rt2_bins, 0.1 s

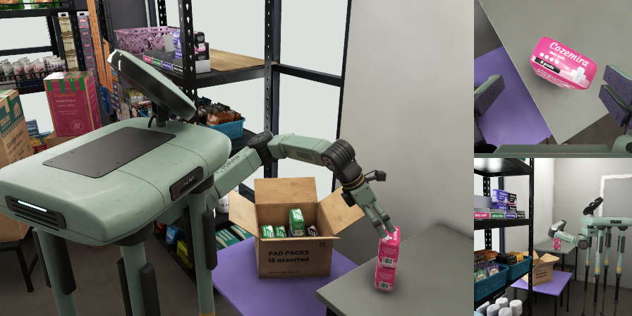R 413 -538 1014, 20 -49 -85, -84 -53 11, 119. Base. Camera -609 -634 1641, 81 43 -40, 47 -88 -2

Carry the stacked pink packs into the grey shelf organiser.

0 128 130 128 124 121 115 1 128 128 128
